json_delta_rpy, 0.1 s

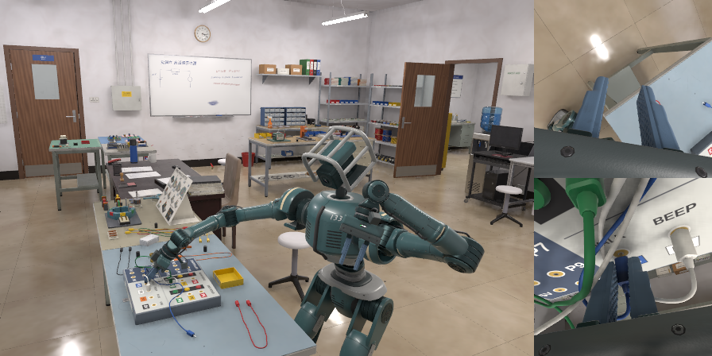R 614 -478 71, 54 -31 -78, 50 86 0, 12. L 389 330 376, 44 0 -90, 50 -83 25, 30. Base. Camera 1217 936 846, -64 -74 -23, -76 65 2

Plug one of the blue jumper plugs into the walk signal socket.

{"right": {"position": {"x": 0.0, "y": 0.0, "z": -3.0}, "grip": 0.00}}
